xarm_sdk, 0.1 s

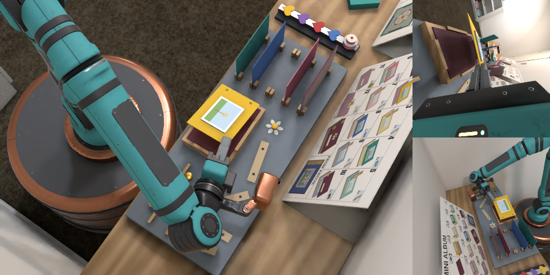R 508 -184 129, 12 95 -30, 13 28 95, 0. Base. Camera 584 -568 1140, -11 36 -93, 98 17 -5
arm.set_servo_cartesian([507.6, -184.4, 129.4, 107.5, -5.0, 171.3])
arm.set_gripper_position(3)
base.move(0.0, 0.0, 0.0)

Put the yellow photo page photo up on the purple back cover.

arm.set_servo_cartesian([508.2, -184.5, 122.1, 107.4, -5.1, 171.3])
arm.set_gripper_position(0)
base.move(0.0, -0.1, 0.0)
